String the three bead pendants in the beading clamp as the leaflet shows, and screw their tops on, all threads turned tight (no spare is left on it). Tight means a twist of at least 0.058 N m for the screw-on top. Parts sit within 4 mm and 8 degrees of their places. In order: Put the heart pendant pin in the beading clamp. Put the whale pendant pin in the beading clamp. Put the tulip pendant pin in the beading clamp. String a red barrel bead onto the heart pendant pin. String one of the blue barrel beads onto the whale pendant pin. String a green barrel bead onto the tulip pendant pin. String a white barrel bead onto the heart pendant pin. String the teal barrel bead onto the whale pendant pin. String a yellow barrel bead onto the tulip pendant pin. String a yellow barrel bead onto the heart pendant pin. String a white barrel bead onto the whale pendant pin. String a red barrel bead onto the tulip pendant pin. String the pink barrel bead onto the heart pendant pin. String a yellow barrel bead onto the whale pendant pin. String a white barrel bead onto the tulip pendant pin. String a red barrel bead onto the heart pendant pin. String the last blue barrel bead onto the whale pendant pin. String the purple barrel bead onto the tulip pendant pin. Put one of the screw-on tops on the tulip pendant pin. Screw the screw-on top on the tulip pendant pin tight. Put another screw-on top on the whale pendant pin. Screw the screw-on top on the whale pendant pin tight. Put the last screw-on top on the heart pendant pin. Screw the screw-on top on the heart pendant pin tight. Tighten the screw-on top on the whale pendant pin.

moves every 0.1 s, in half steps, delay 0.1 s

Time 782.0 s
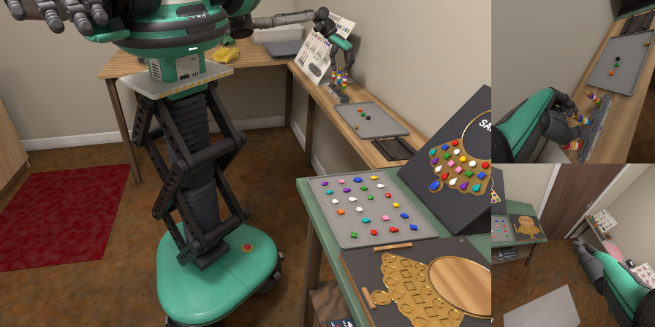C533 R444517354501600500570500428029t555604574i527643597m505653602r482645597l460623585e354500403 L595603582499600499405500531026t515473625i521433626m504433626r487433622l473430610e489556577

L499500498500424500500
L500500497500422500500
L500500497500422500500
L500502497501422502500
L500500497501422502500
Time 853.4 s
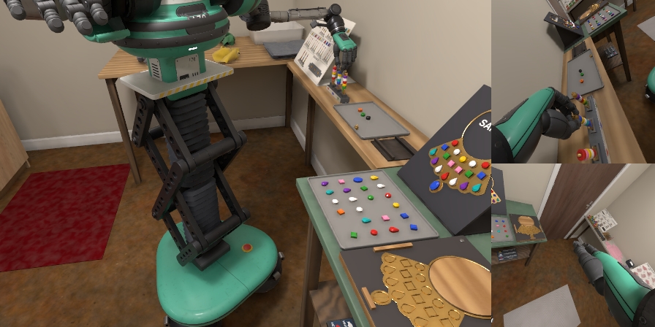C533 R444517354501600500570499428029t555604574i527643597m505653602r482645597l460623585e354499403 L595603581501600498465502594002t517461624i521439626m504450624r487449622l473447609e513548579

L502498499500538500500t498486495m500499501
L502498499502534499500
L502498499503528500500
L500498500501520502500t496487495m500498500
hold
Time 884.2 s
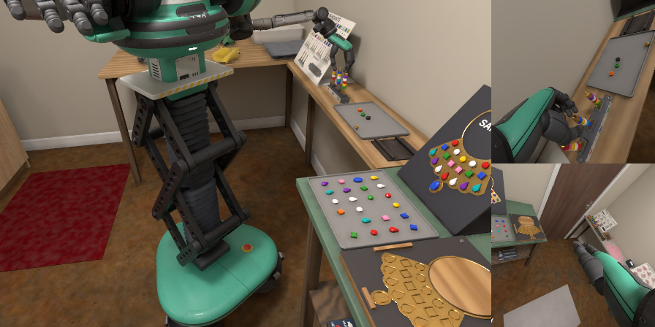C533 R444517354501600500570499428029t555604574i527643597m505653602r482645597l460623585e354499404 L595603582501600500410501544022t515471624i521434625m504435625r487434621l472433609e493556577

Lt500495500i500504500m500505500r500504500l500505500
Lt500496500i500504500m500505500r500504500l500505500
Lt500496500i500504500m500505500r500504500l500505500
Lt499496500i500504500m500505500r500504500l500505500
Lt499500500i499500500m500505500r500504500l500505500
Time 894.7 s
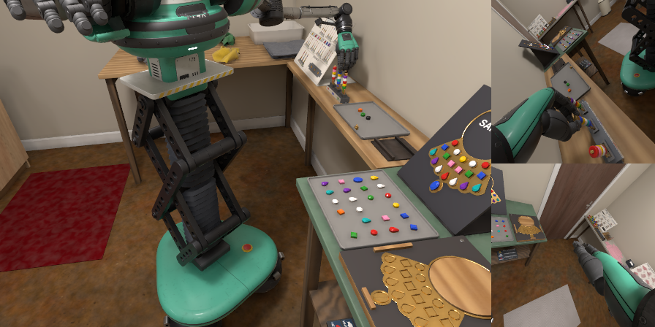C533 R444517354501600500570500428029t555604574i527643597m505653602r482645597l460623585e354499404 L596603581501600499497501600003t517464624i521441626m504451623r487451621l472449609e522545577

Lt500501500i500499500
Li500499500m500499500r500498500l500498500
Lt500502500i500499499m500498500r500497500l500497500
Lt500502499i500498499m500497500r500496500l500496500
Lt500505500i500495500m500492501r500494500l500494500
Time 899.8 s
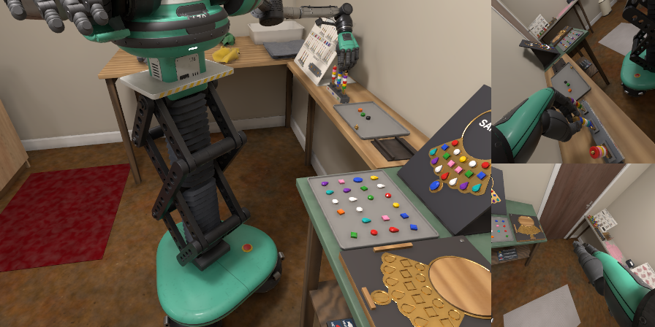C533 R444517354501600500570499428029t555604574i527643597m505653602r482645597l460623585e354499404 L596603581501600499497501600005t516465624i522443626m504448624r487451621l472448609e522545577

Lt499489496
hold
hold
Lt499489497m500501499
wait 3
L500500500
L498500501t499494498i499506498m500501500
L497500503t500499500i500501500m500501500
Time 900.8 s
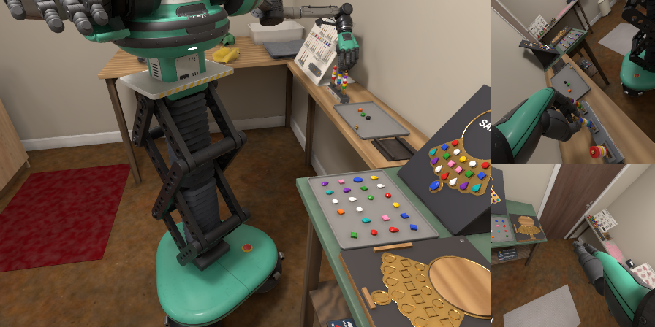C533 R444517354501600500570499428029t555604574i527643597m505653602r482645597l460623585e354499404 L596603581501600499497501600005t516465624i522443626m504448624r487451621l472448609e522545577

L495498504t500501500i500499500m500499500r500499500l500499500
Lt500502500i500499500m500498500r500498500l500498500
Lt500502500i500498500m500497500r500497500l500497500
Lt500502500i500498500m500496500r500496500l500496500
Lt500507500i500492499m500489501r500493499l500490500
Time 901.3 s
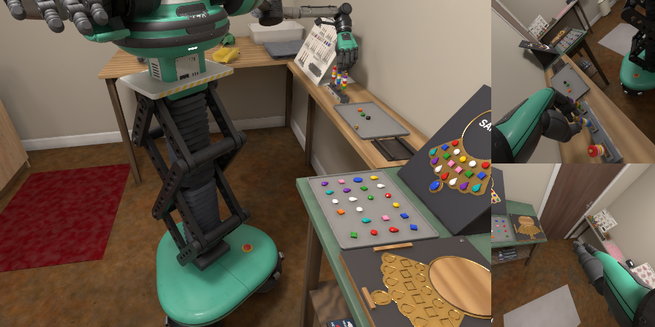C533 R444517354501600500570499428029t555604574i527643597m505653602r482645597l460623585e354499404 L595603581501600499497501600011t516468624i522440626m504445624r487448621l472445609e522545577

Lt499506500i499493499m500489501r500488500l500486500
L500500500t499504500
L500500500500498500500m500496501r500490501l500493500
hold
hold
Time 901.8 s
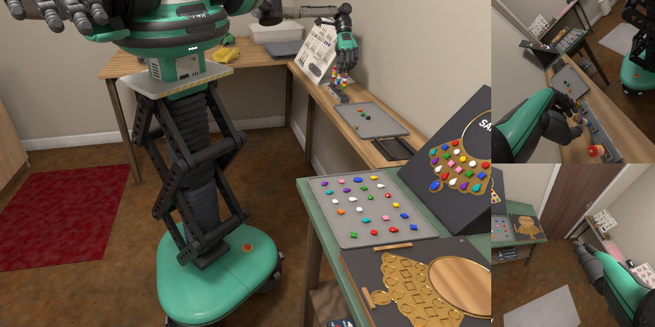C533 R444517354501600500570499428029t555604574i527643597m505653602r482645597l460623585e354499404 L595603581501600499496501600025t515473624i521433625m504434625r487434622l472431609e522545578

Li500501500
hold
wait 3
L501500502500486500500e487498506
L501500502502470499500
L498500501502452499500
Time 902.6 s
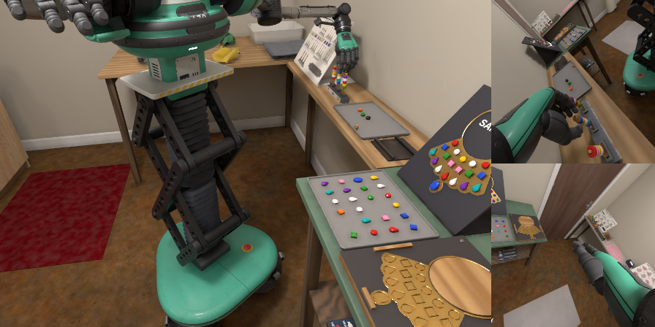C533 R444517354501600500570500428029t555604574i527643597m505653602r482645597l460623585e354499404 L596603581501600499485501599025t515473624i521434625m504434625r487433622l472431609e518546579

L496502501500436500500
L497500500500428500500
L497500500500426500500
L499500498500426500500
L499500498499430498500
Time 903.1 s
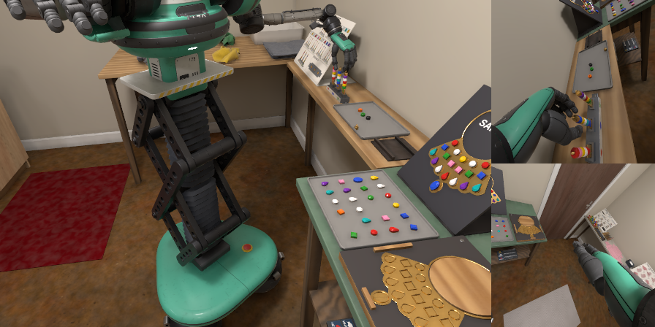C533 R444517354501600500570499428029t555604574i527643597m505653602r482645597l460623585e354499404 L595603582500600500428500569025t515473624i521434625m504434625r487433622l472431609e500553579

L500498500499444498500
L500498500500462500500t500497500i500503500m500503500r500503500l501503500e473522484
L500500497500482500500t500495500i500505500m500505500r500505500l501505500
Lt500495500i500505500m500505500r500505500l500505500
L500502500500500500500t500495500i500506500m500505500r500505500l500505500
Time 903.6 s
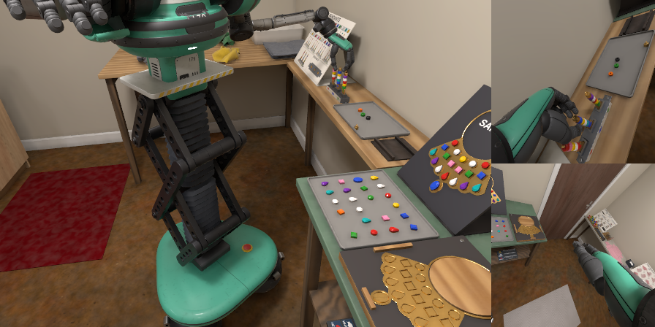C533 R444517354501600500570500428029t555604574i527643597m505653602r482645597l460623585e354499404 L595603581500600500410500544017t515469624i521438626m504438625r487437622l473435609e493557576

L500500500500498500500t500495500i500506500m500505500r500505500l500505500
L500500500t500495500i500506500m500505500r500505500l500505500
Lt499500500i500501500m500506500r500506500l500505500
Lt500500499m500506499r500506500l500505500
Lm500506499r500506500l500505500
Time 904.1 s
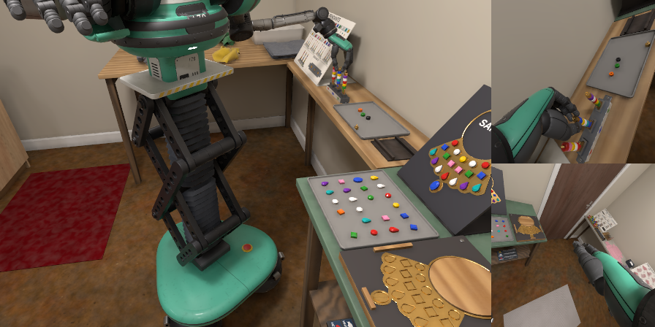C533 R444517354501600500570499428029t555604574i527643597m505653602r482645597l460623585e354499404 L595603581500600500410501544009t515467625i521441626m504446626r487445622l472443609e493557576

L500500500500502500500t501491498i500507498m500500499r500505500l500505500
L500500500500508500500t501486496i499509497m500500499l500504500
L498500501500516500500t501485496i499509497
L500500500500528500500t501487496i499509497m500502499
L503500500500538500500t501489497i500510497
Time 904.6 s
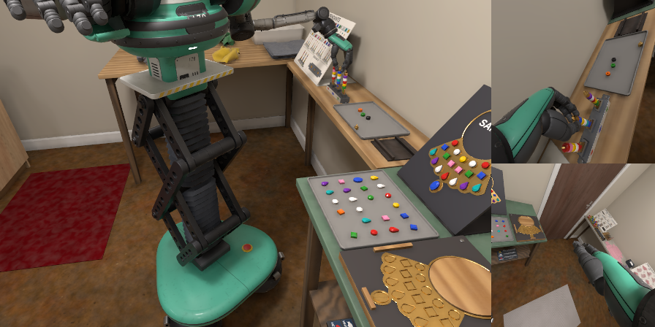C533 R444517354501600500570499428029t555604574i527643597m505653602r482645597l460623585e354499404 L595603581501600500416501554005t515464624i521441626m504446625r487450622l472448609e495556577

L503500500500542500500
L500498500500542500500
L500500500500540500500
L503500500500540500500
L502498499498542501500
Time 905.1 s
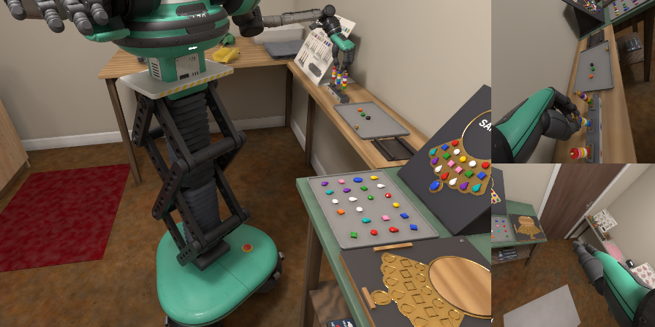C533 R444517354501600500570499428029t555604574i527643597m505653602r482645597l460623585e354499404 L595603581501600499443501582005t515464624i522442626m504447624r487450622l472448609e505553578

L502498499500542503500
L502500499501542502500
L500500500500542500500
L500498500500540500500
L500498500500538500500t499490497i498511496
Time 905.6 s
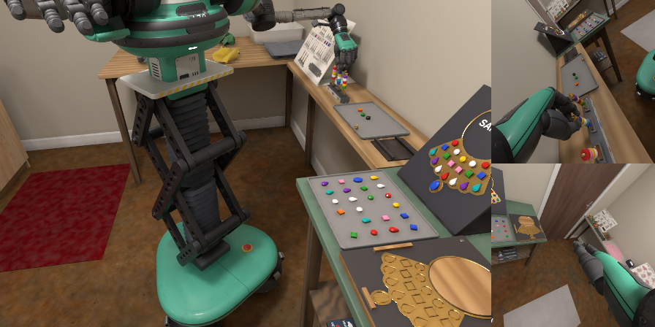C533 R444517354501600500570499428029t555604574i527643597m505653602r482645597l460623585e354499404 L595603581501600499479501598004t517463624i522442626m504448624r487450622l472448609e517548578

L502500499500532500500
L502500499500522500500
L500498500500512500500t497490496m501499500
hold
hold
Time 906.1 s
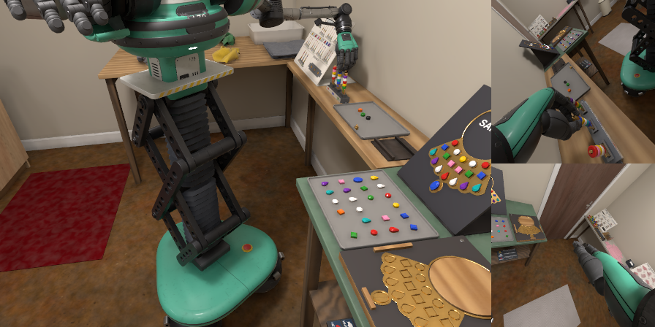C533 R444517354501600500570500428029t555604574i527643597m505653602r482645597l460623585e354499404 L595603581501600499497501600005t517464624i521441626m504447624r487450622l472448609e522546577

Lt497489496i499512496
Lt497487496i499513495m500501500
Lt497485495i499514495
Lt498485495
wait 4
Lt498488496i500512496
Lt499495499i500505499
Lt500501500i500499500m500499500
Lt500501500i499499500r500498500l500498500
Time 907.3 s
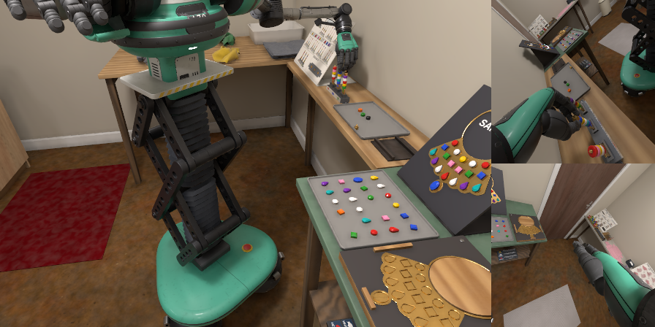C533 R444517354501600500570499428029t555604574i527643597m505653602r482645597l460623585e354499404 L595603581501600499497501600005t516464624i522440627m504447624r487450622l472448609e522546577

L498500501503500500500t500502499i499498499m500497500r500497500l500497500
Lt500502499i499498499m500497500r500496500l500496500
L500500500500500500500t500505500i500495499m500493500r500494500l500494500
Lt500509500i500493499m500488500r501490500l500487500
Lt499506501i501495500m500490501r500487500
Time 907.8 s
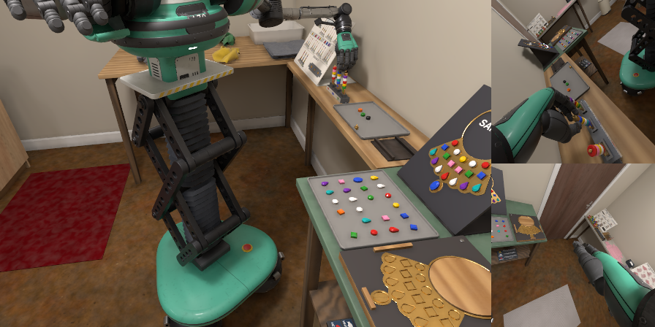C533 R444517354501600500570499428029t555604574i527643597m505653602r482645597l460623585e354499404 L595603581501600499497501600014t516468624i520436626m504442624r487444622l472443609e522546577

L500498500i500498500r500491500l500490500
Lr500494500
Li500501500
hold
hold
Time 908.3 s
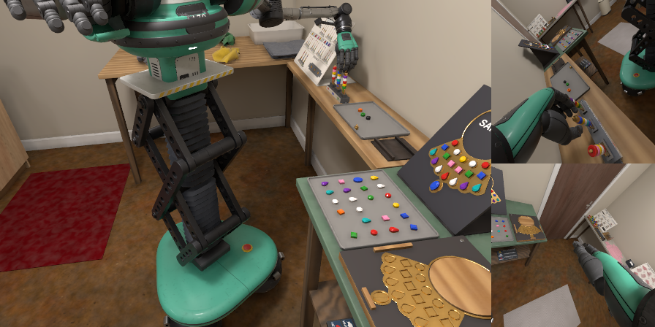C533 R444517354501600500570499428029t555604574i527643597m505653602r482645597l460623585e354499404 L595603581501600499497501600025t515473625i521433626m504434625r488432622l472431609e522546577

hold
L501498502500486500500
L501498502497470500500
L498500501497450500500
L498500501500434500500e431526509
L497500500500428500500
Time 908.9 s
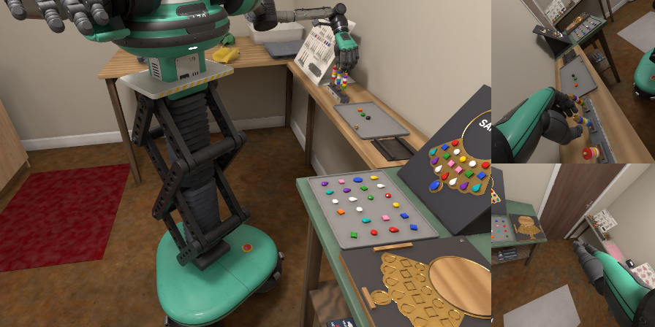C533 R444517354501600500570500428029t555604574i527643597m505653602r482645597l460623585e354499404 L596603582500600499462501593025t515473625i521433626m504434625r488432622l472431609e512550578

L497498500500428500500
L499498498500426500500
L499500498500430500500
L499500498500444500500
L500500500500462500500t500496500i500504500m500503500r500503500l500503500
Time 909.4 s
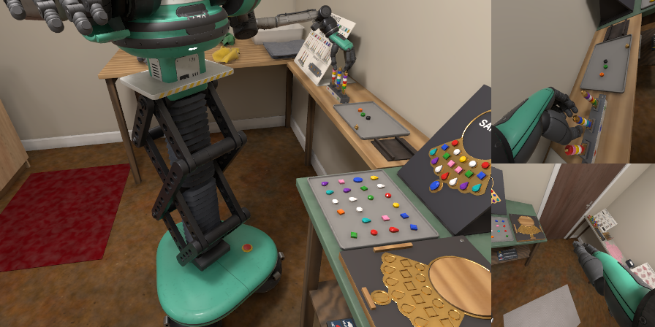C533 R444517354501600500570499428029t555604574i527643597m505653602r482645597l460623585e354500403 L595603582500600499415500552025t515473625i521433626m504434625r488432622l472431609e495556577

L500500500500482500500t500494500i500506500m500505500r500505500l500505500
Lt500494500i500506500m500505500r500505500l500505500
Lt500494500i500506500m500505500r500506500l500506500
L500500500500498500500t500495500i500506500m500505500r500506500l500506500
Lt500494500i500506500m500505500r500506500l501506500
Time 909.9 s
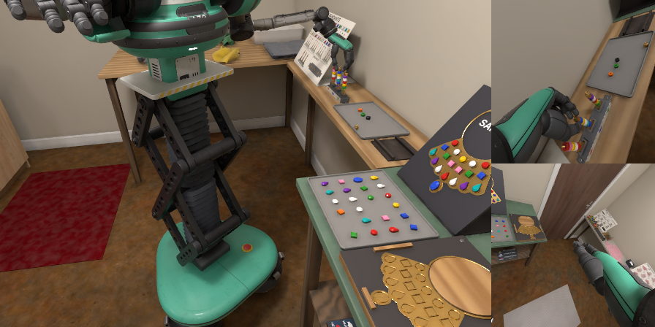C533 R444517354501600500570500428029t555604574i527643597m505653602r482645597l460623585e354500403 L595603582500600499410500544011t515466625i521440626m504441625r488440622l472438609e493557576

Lt500499499i500501499m500505500r500506500l501506500
Lm500505500r500506500l500506500
Lm500505500r500505500l500505500
L502500499500502500500t501494499i500504499m500500499r500504500
L502500499500508500500t501488497i500508498m500500499
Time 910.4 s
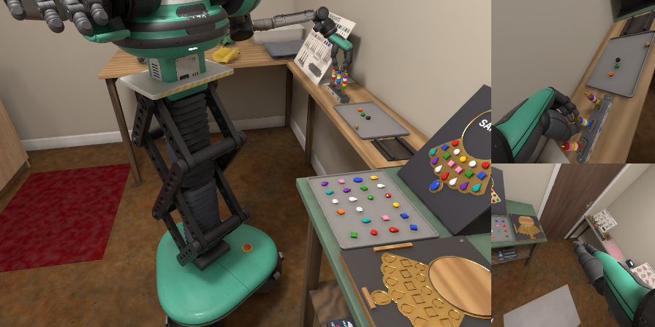C533 R444517354501600500570499428029t555604574i527643597m505653602r482645597l460623585e354500403 L595603582500600499410500544007t515466624i521440626m504447625r488448622l472446609e493557576

L500500500500516500500t502482494i499511497m500501498
L500500500500528500500t502482494i499512496m500503499
L501500502500538500500i499513495
L503500500500542500500t502485495i499514495m500503499
L503500500500542500500
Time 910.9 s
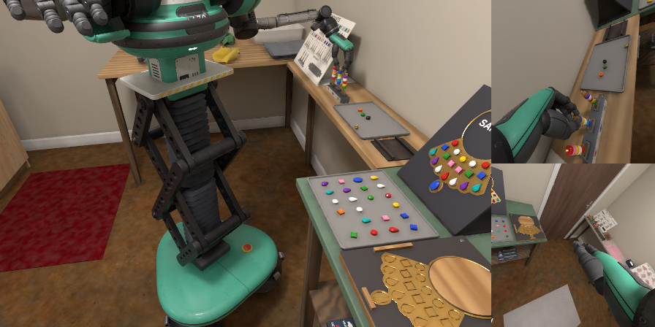C533 R444517354501600500570499428029t555604574i527643597m505653602r482645597l460623585e354500403 L595603582500600499426501567003t516462624i522440626m504448624r488449622l473447609e500555577

L502500499500540500500
L502498499500540500500
L502498499500542500500
L502500499500542500500
L502500499500542500500t499486495i499515495
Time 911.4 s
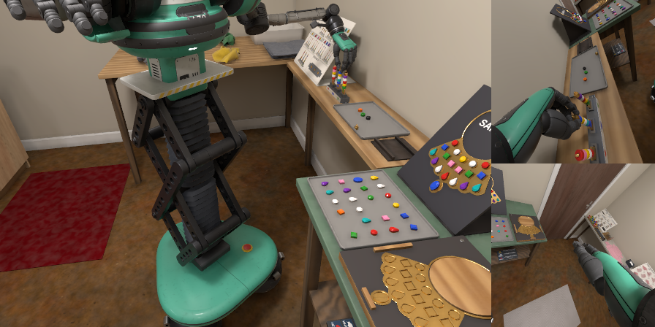C533 R444517354501600500570499428029t555604574i527643597m505653602r482645597l460623585e354500403 L596603581501600499457501590002t517462624i522440626m504449624r488449622l473447609e510551578

L502498499500542500500
L502498499500540500500e543474500
L500500500500538500500t497487495m500499500
L500498500500532500500
L500498500500522500500t495489496i497516494
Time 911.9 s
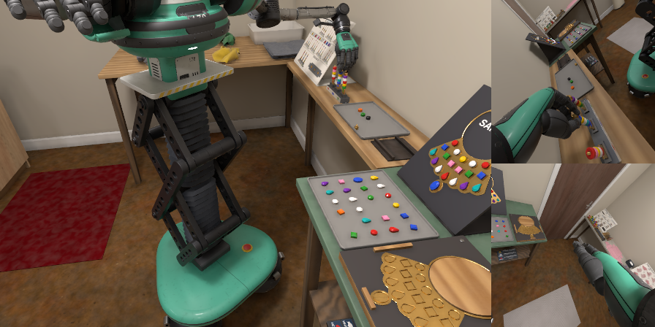C533 R444517354501600500570499428029t555604574i527643597m505653602r482645597l460623585e354499404 L596603581501600498492502600000t518459623i523440626m504449624r488449622l473447609e521546577

L502498499500512500500m501501499
L502498499i498514495
hold
Lm500499500
hold
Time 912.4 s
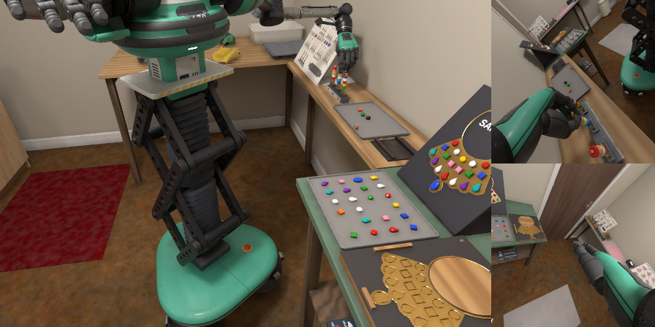C533 R444517354501600500570499428029t555604574i527643597m505653602r482645597l460623585e354499404 L596603581501600498497502600001t515460624i523439627m504449623r488449622l473447609e523545577

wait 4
Li497515494
hold
L500500503502500499500t499494498i499509497
L497498508t500499500i501501500
L496498511t500501500i501500500m500499500r500499500l500499500
Lt500502500i500499500m500498500r500498500l500498500
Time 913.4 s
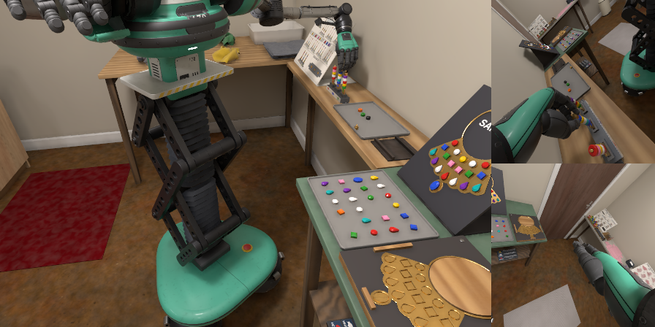C533 R444517354501600500570500428029t555604574i527643597m505653602r482645597l460623585e354499404 L595603582501600499497501600002t515460624i523437627m504449623r488449622l473447609e522545577

Lt500502500i500499500m500497500r500497500l500497500
Lt500503500i500499499m500496500r500496500l500496500
Lt500508500i499495499m500490501r500493499l500490500
Lt500510500i498494498m500486501r500488500
Li498496499m500489501r500491500l499489500
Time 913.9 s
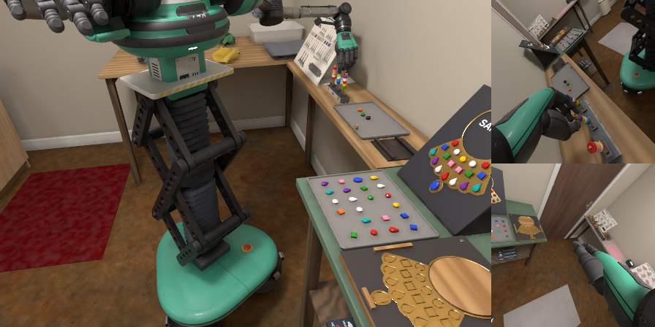C533 R444517354501600500570500428029t555604574i527643597m505653602r482645597l460623585e354499404 L595603582501600499497501600014t515466624i523434626m504441624r488443621l472439609e522545577

Li499500499m500495501r500491500l500493500
Li500502500m500499501
Lr500497500
hold
hold
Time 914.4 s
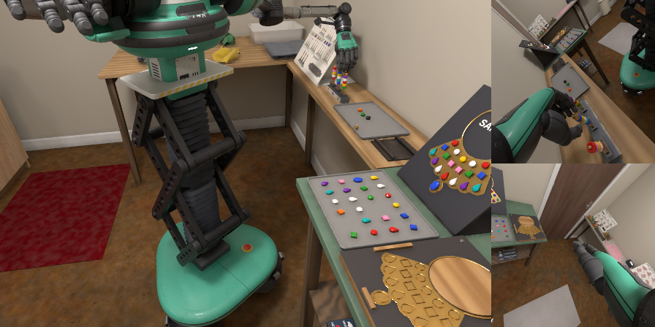C533 R444517354501600500570499428029t555604574i527643597m505653602r482645597l460623585e354499404 L595603582501600499497501600025t515473624i521433625m504433625r488432622l472431609e522545577

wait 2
L499500496501486502500
L499500493501470502500
L497500497500450500500
L497500500500436500500
L497500500500428500500
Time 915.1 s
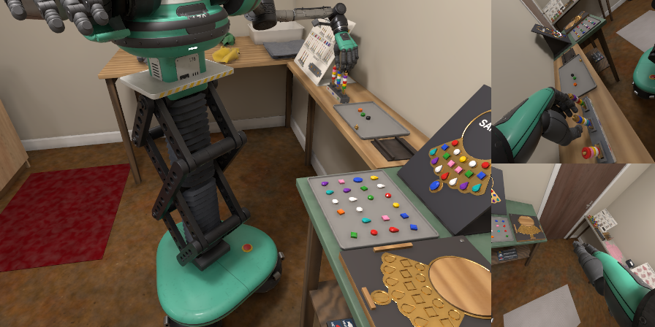C533 R444517354501600500570500428029t555604574i527643597m505653602r482645597l460623585e354499404 L595603582500600500463500593025t515473624i521433625m504433625r488432622l472430609e512550578

L499500498500426500500e426524501
L499500498499426498500
L499500498500430497500
L500500500502444499500
L500500500500462500500t500498500i500502500m500502500r500503500l500503500
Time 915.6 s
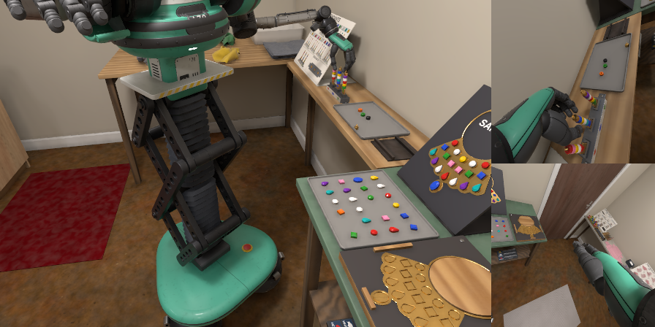C533 R444517354501600500570499428029t555604574i527643597m505653602r482645597l460623585e354499403 L595603582500600500415500552025t515473624i521433625m504433625r488432622l472430609e495556577

L500500500500482500500t500496500i500504500m500505500r500505500l500505500
Lr500505500l500505500
L500500500500500500500t500497500i500504500m500505500r500505500l500506500
Lt500497500i500504500m500505500r500505500l500506500
Li500504500m500505500r500505500l500506500
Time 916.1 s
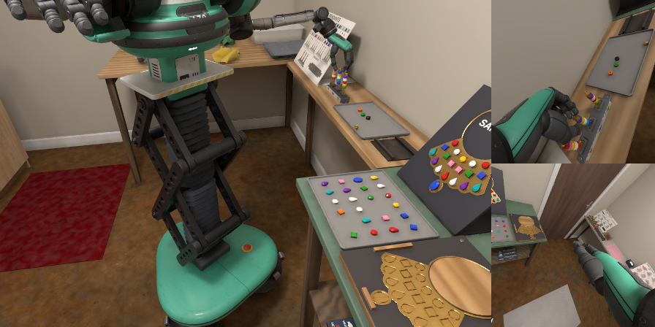C533 R444517354501600500570499428029t555604574i527643597m505653602r482645597l460623585e354499404 L595603582500600500411500545014t515468624i521438625m504440625r488439622l472438609e493556577

Lt500497500i500504500m500505500r500505500l500506500
L500500500500498500500t500497500i500505500m500505500r500505500l500506500
Lt500496500i500501500m500505500r500505500l500505500
Lt500501500i500499500m500505500r500505500
Lt500498500i500502500m500499500r500502500l500501500
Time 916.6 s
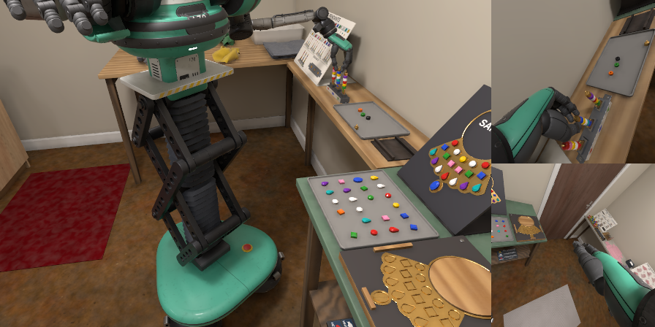C533 R444517354501600500570499428029t555604574i527643597m505653602r482645597l460623585e354499404 L595603582500600500410500544007t515466624i522440626m504448625r488447622l472446610e493556577

Lt500500499i500502500m500498500r500499500l500499500
Lt500501500i500501500m500497500r500496500l500498500
Lt500502500i500499500m500497500r500496500l500497500
Lt500502500i500498500m500497500r500496500l500496500
Lt500503500i500497500m500496500r500496500l500496500
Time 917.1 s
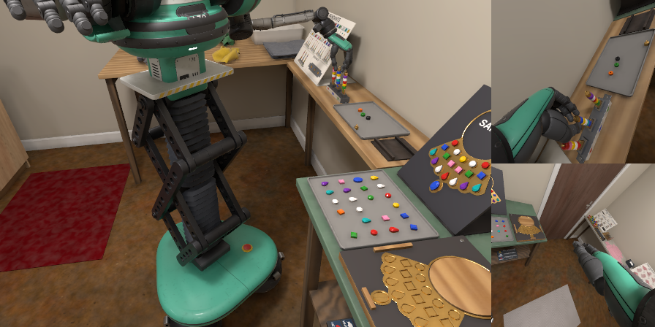C533 R444517354501600500570499428029t555604574i527643597m505653602r482645597l460623585e354499404 L595603582500600500410500544011t515468624i522440626m504444625r488444622l472444609e493556577

Lt500506500i500494499m500492500r500492500l500494500
Li500494499m500490500r500491500l500490500
Lt500503500r500492500l500490500
hold
hold
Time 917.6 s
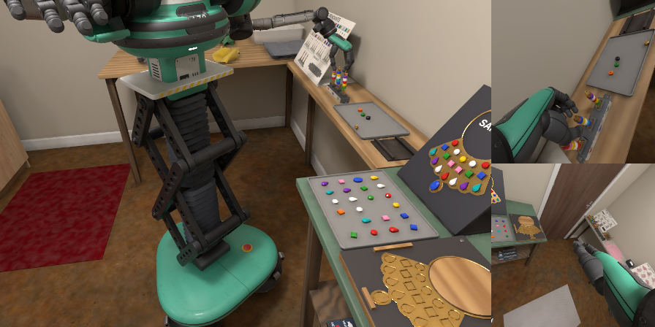C533 R444517354501600500570499428029t555604574i527643597m505653602r482645597l460623585e354499404 L595603582500600500410500544025t515473624i522433625m504433625r488433622l472432610e493556577

Li499500500
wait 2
L499498498497502500500
L496498498
L496500498
L496500498
hold
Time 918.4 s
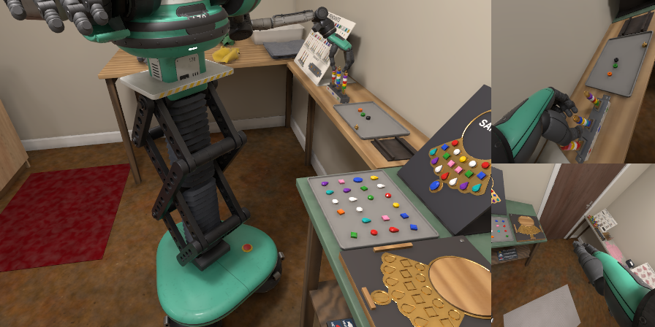C533 R444517354501600500570499428029t555604574i527643597m505653602r482645597l460623585e354499404 L594603581500600499411501545026t515474624i521433625m504433625r488433622l472431609e492556577

hold
Lt500497500i500502500m500503500r500503500l501504500
Lt500495500i500504500m500505500r500505500l501506500
Lm500505500r500505500
Lt500496500i500504500m500505500r500505500l500506500
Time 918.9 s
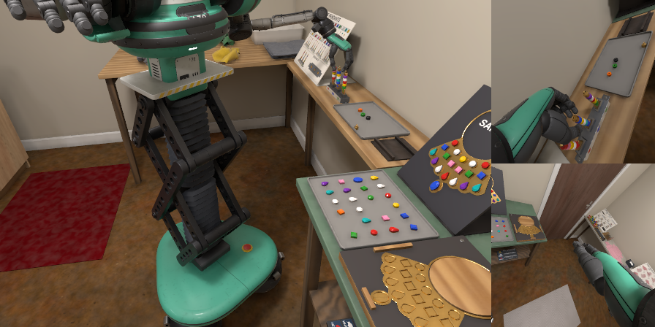C533 R444517354501600500570499428029t555604574i527643597m505653602r482645597l460623585e354499404 L594603581500600499411501545018t515470624i521436625m504437625r488437622l473436610e492556577

Lt500496500i500504500m500505500r500505500l500505500
Lt500496500i500504500m500505500r500505500l500506500
Lt500496500i500504500m500505500r500506500l500506500
Lt500496500i500505500m500505500r500506500l500506500
Lt500501500i500499500m500505500r500506500
